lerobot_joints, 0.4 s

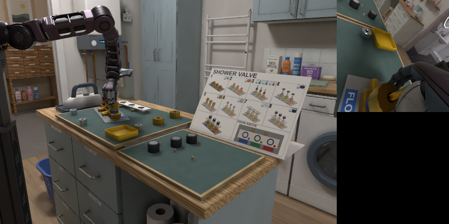R joints 3 107 -54 98 -66 76 8, 153 -498 89, -1 0 -100, -94 34 1, 46, tips 13 9 104, 21 68 105, 6 67 105, -9 36 47, -18 35 42. Torso joints 712. Base. Camera -1058 -428 372, 93 -26 -27, -27 -96 0
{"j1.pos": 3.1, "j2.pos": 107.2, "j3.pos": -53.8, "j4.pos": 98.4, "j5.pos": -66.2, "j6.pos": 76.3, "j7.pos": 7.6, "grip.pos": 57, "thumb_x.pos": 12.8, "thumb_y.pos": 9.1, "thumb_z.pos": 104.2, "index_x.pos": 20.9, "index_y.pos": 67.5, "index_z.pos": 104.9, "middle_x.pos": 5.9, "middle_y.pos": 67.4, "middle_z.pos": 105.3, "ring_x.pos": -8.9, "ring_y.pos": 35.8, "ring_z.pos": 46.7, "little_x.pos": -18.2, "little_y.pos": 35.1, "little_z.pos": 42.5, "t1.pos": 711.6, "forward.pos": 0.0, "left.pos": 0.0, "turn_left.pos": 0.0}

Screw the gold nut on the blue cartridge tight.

{"j1.pos": -1.2, "j2.pos": 109.3, "j3.pos": -63.2, "j4.pos": 86.0, "j5.pos": -26.6, "j6.pos": 68.4, "j7.pos": 18.9, "grip.pos": 38, "thumb_x.pos": 13.2, "thumb_y.pos": 22.0, "thumb_z.pos": 103.4, "index_x.pos": 20.0, "index_y.pos": 63.6, "index_z.pos": 104.5, "middle_x.pos": 5.1, "middle_y.pos": 60.3, "middle_z.pos": 104.4, "ring_x.pos": -9.1, "ring_y.pos": 36.0, "ring_z.pos": 46.4, "little_x.pos": -17.6, "little_y.pos": 34.3, "little_z.pos": 43.1, "t1.pos": 712.7, "forward.pos": -0.1, "left.pos": 0.0, "turn_left.pos": 0.0}
